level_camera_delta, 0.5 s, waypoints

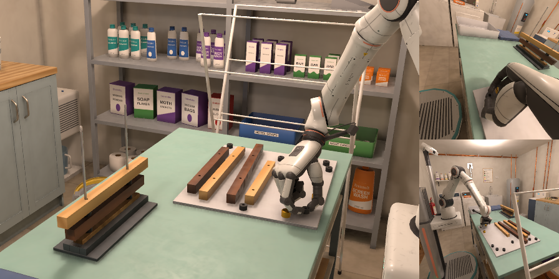R 269 644 1206, 17 94 -29, -86 0 -51, 5, tips 24 47 154, 25 84 156, 9 62 93, -14 58 82, -31 58 74. Base. Camera 664, 1 34 94, 100 -2 0

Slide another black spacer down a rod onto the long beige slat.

R441427507500514499495t501505498i501495498m500502496r499503498l500501498 B500500500
